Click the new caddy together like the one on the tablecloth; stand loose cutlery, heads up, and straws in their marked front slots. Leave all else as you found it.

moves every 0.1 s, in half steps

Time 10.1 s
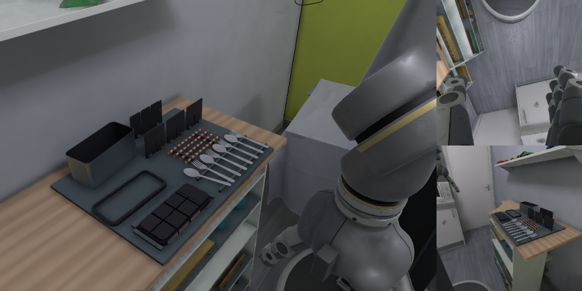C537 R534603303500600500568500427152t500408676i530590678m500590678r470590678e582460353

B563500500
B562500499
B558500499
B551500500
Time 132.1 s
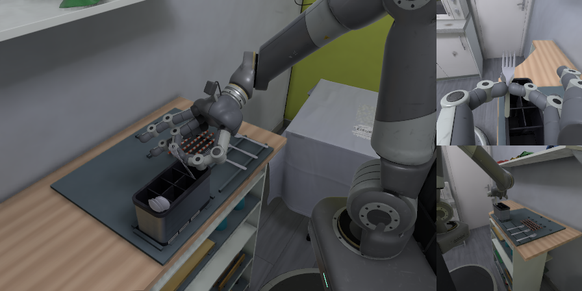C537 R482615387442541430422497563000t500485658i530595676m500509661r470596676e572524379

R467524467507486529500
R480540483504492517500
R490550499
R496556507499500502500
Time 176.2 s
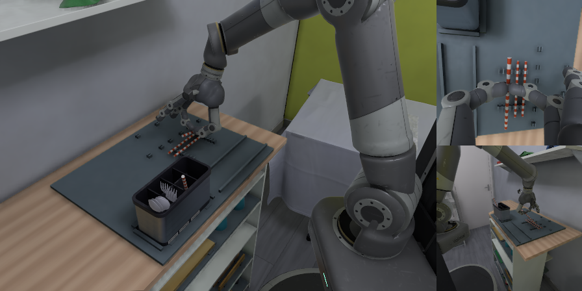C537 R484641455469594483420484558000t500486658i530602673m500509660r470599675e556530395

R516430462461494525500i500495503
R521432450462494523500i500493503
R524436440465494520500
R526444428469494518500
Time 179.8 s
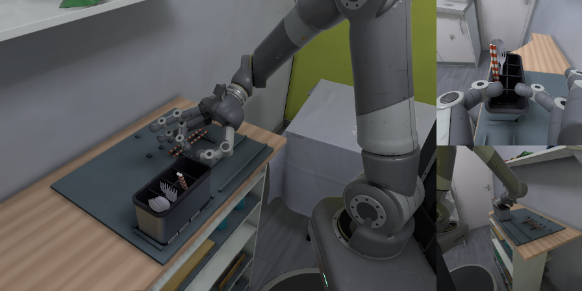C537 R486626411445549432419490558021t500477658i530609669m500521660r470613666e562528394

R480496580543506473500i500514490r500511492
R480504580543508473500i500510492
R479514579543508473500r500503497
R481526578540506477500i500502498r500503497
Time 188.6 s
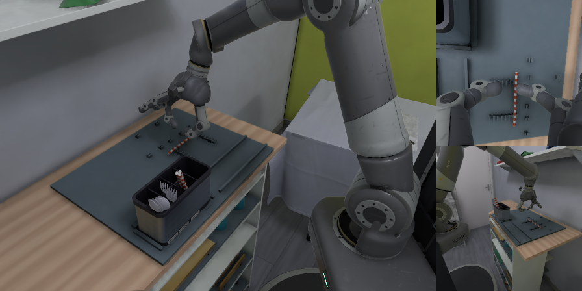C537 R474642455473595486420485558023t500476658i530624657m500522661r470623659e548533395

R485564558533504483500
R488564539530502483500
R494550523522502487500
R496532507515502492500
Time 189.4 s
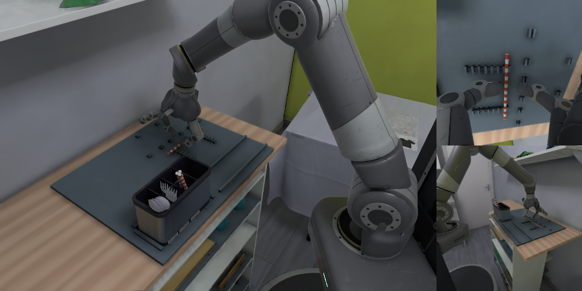C537 R471657466486599510419483557023t500476658i530625657m500522661r470623659e537538394

R501516498t500505500m500495500r500502498
R500530500m500494500
R500530500t500505500
R501522498t500504499m500494499
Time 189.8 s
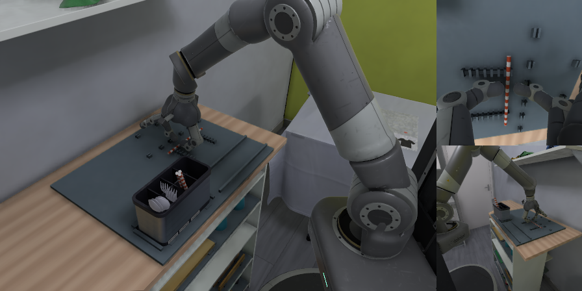C537 R471662466486599510419483556014t500480658i530625657m500517661r470622660e535540396

R500514500t500503500m500494500
R500508500t500503500
Rt500504500m500495500
Rt500504500m500494500
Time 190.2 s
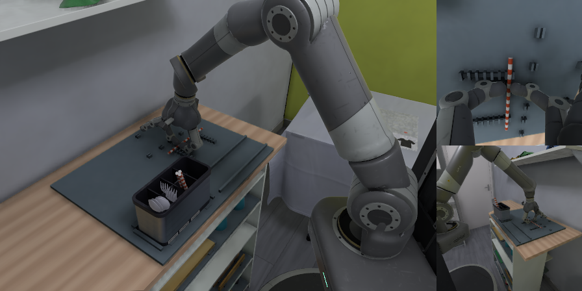C537 R472664465486599510419483556005t500483658i530625657m500511661r470622660e534540396

Rt500505499m500499499
Rt500505499m500500499
R502492501t500505499
R500482500t500501500
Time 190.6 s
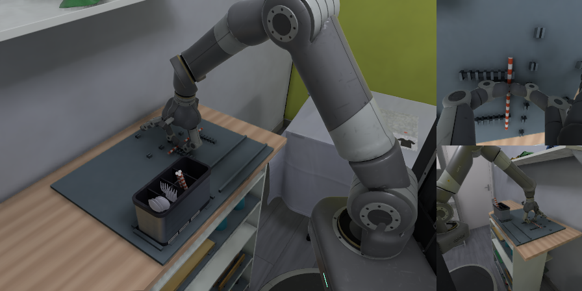C537 R472663466486599510419483556000t500488658i530625657m500511660r470622660e534540396

R500466500t500500499i500499501m500496498r500502498
R500456500t500501498i500494505m500493497r500499501
R500468500t500503497i500493506m500492496r500495504
Rt500504497i500492506m500492496r500493506
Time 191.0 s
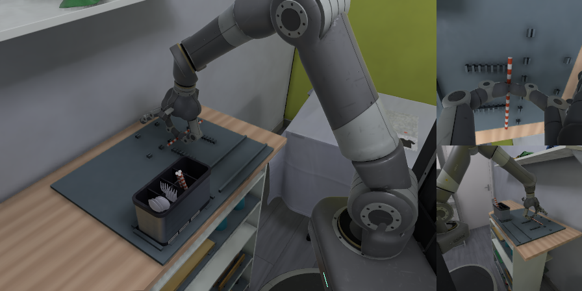C537 R472656466486598510419483556000t500487658i530620660m500509660r470620661e537538394

Ri500492506r500491506
Ri500492506r500492506
R501496498i500492505r500492505
R503484497493498505500i500492505r500492505
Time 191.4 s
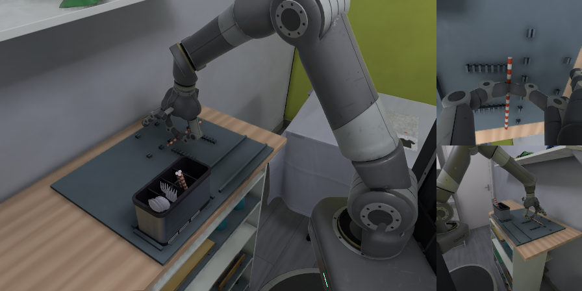C537 R472655466486599510419483556000t500487658i530611667m500509660r470610669e537538394

R506468492484496510500i500492505r500494504
R515446489472496518500i500492505r500494503
R520428483460494526500i500492505
R525420476456494528500i500491504r500497501
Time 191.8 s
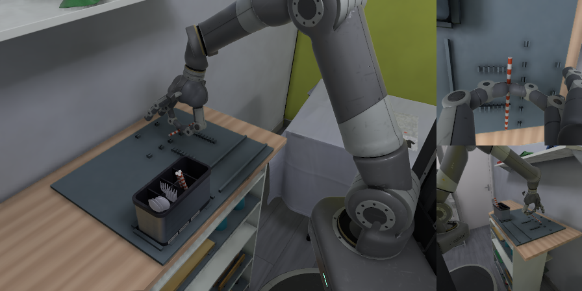C537 R474644462473596490419484557000t500487658i530602673m500509660r470602673e546535399

R524426468457494527500r500496502
R526430454461494525500i500495502r500495502
R532434443465494523500
R536442431469494518500
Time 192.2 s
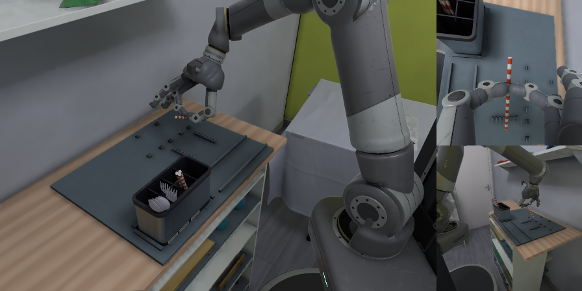C537 R480628452457582463420484558000t500487658i530595676m500509660r470597675e556532400

R536450423470496517500r500498501
R538452417470496517500
R542454415472494515500
R541456414472494515500
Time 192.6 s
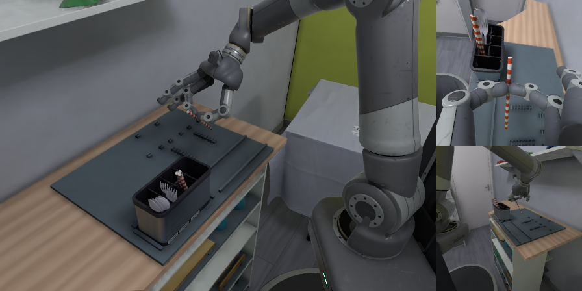C537 R489617434449567446420486558000t500487658i530594676m500509660r470595676e566527393

R536458413472494515500
R532460415472494515500
R521464416472494515500
R501472418472494515500
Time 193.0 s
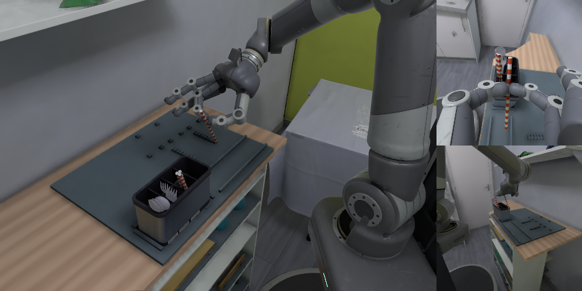C537 R495608415444548433420488558000t500487658i530594676m500509660r470595676e573524385

R481480416473494514500
R460490420474494512500
R448500425474496512500
R452518445481496510500
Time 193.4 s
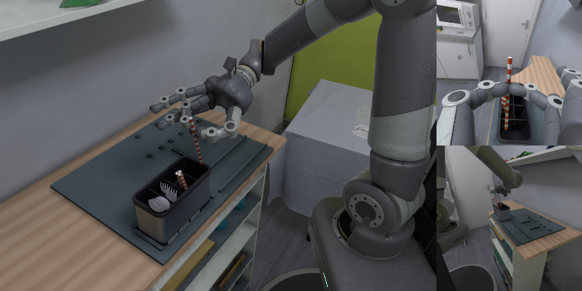C537 R487605397443529423419491557000t500487658i530594676m500509660r470595676e571525385

R467536465486498507500
R483550486
R494562501
R499566507
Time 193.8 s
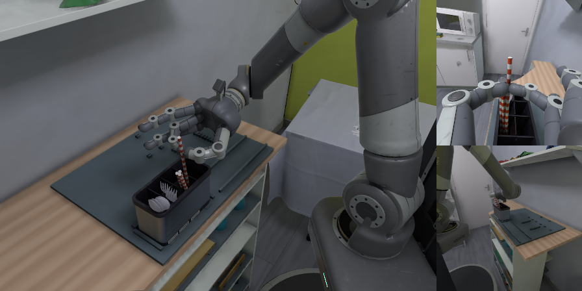C537 R482615392443522421418492557000t500487658i530594676m500509660r470595676e563528393

R501564508500500500500
R502558507
R501548506
R502532504
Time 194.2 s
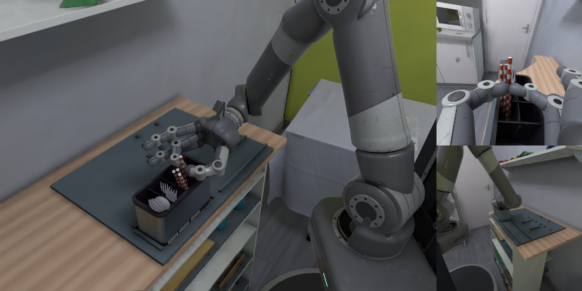C537 R483628394443521421418491557000t500487658i530594676m500509660r470595676e555533402

R500518503
hold
R500502500
hold
hold
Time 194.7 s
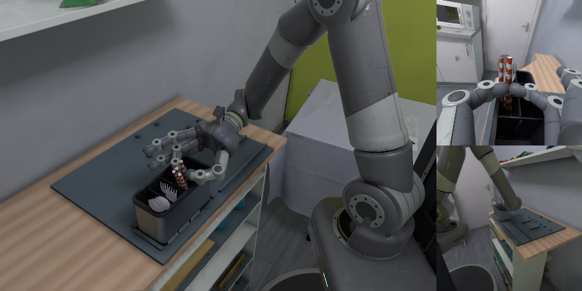C537 R483630394443522421418492557000t500487658i530594676m500509660r470595676e554534404

R502500501t500504498m500495497
R502498504t500501499m500498499
R507496511t500499500m500501500
R513492516t500497500m500502500
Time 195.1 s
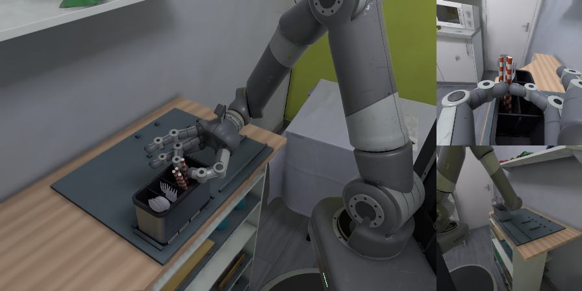C537 R484630396443522421418492557000t500487658i530594676m500510660r470595676e555534404

R520484529503500500500t500496500m500504500
R527476543505500497500t500492500i500509496m500509500r500509496
R532466555512500492500t500485500i500519490m500516500r500517491
R532456561519500487500i500520489m500515500r500517490
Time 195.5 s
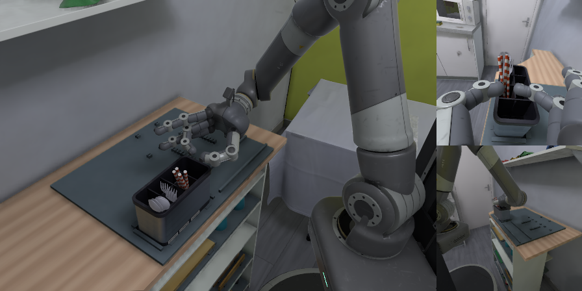C537 R490624406443530423418491557021t500477658i530607671m500521660r470606671e560531402

R531450563525498482500i500516489r500516490
R527452559527498481500i500512491r500514490
R518462547520500485500i500509492r500512491
R511476530513500490500i500507494
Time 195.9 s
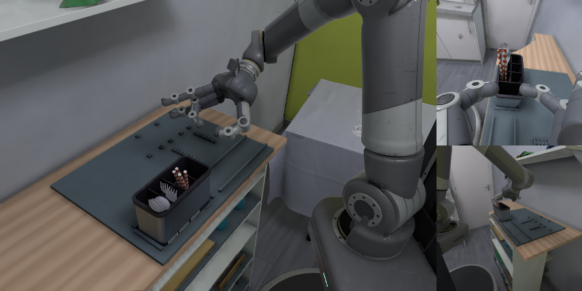C537 R496615418448549430417492555035t500470657i530622660m500528660r470622660e567527393

R506490515
Rr500502498
hold
hold
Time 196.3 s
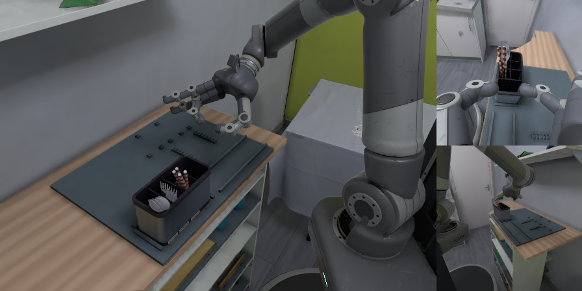C537 R496614419449551430417492555035t500470658i530621661m500528660r470624657e568527392

hold
hold
hold
hold
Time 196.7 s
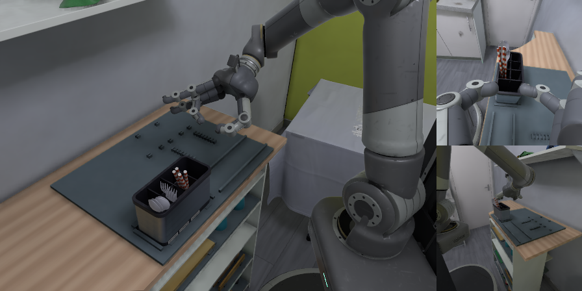C537 R496614419449551430417492555035t500470658i530621661m500528660r470625657e568527392

hold
hold
hold
hold
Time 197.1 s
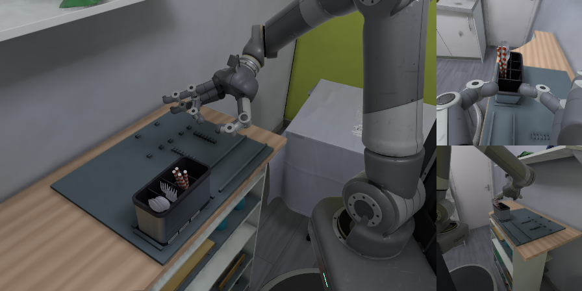C537 R496614419449551430417492555035t500470658i530621661m500528660r470625657e568527392

done
